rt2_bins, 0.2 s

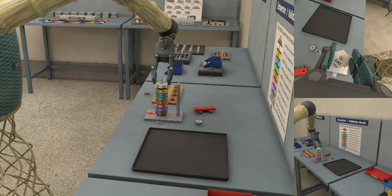R 760 58 170, -8 -67 -74, -99 12 0, 47. Base. Camera 799 -1257 591, -7 93 -36, 100 7 -1

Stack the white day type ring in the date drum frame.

0 128 128 125 128 128 128 121 128 128 128
